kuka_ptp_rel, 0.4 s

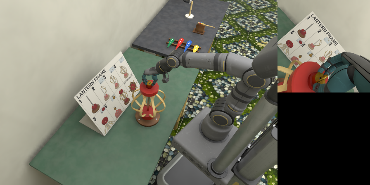R joints -15 -16 0 125 6 34 -10, 410 116 303, -1 0 -100, 94 35 -1, 20, tips 13 24 104, 21 57 105, 5 57 105. Torso joints 583. Base. Camera -57 639 1066, 46 -44 -77, -69 -72 0

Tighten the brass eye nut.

PTP_REL {A1 17.28, A2 5.40, A3 28.97, A4 -6.64, A5 -30.39, A6 19.02, A7 68.74}
GRIP(4.9)
